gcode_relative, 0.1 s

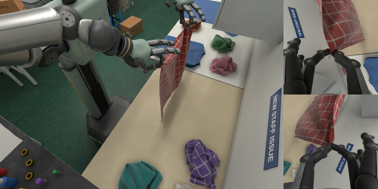R 530 -86 1213, 48 56 -67, 44 50 74, 0, tips 0 -6 142, 23 78 145, 0 6 145, -23 77 145. L 528 259 1176, 56 -46 -69, -58 37 -72, 0, tips 0 9 146, 23 -78 145, 0 -7 147, -23 -77 145. Base. Camera 689 -464 1592, -32 49 -81, 87 49 -4

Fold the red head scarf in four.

T1 G91 G1 X-4.4 Y-1.5 Z-6.1 A-0.6 B0.2 C-3.0 S0.2
T2 G91 G1 X-5.5 Y4.3 Z4.3 A1.3 B-0.2 C-1.3 S0.0
